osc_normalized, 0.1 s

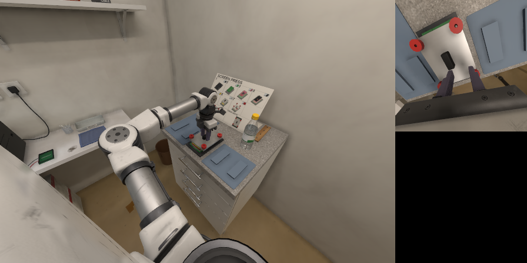R 725 245 91, 1 1 -100, -49 -87 -2, 35. Base. Camera 245 39 555, 68 36 -64, 46 -89 0

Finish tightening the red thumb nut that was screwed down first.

[-0.064, -0.023, -0.016, -0.005, 0.002, 0.256, 0.36, 0.000, 0.000, 0.000]
